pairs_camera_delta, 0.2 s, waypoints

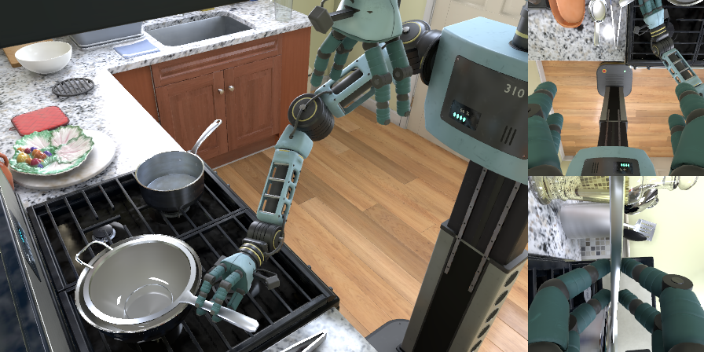R -106 256 839, -50 53 -69, -4 -81 -59, 6, tips 19 -11 130, 19 11 131, -19 9 131, -19 -12 132. L 129 -117 600, 0 80 61, -56 -50 66, 112, tips 19 66 131, 19 -66 131, -19 -66 131, -19 66 131. Camera 874, 0 -80 -61

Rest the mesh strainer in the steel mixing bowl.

R: position x=+1 y=-2 z=+1 rotation rx=-0.1 ry=+0.0 rz=+0.0 grip=+26 thumb thumb_x=+0 thumb_y=-18 thumb_z=+0 index index_x=+0 index_y=+16 index_z=-1 middle middle_x=+0 middle_y=+19 middle_z=+0 ring ring_x=+0 ring_y=-17 ring_z=-2 | L: position x=+0 y=+0 z=+0 rotation rx=+0.0 ry=-0.1 rz=+0.1
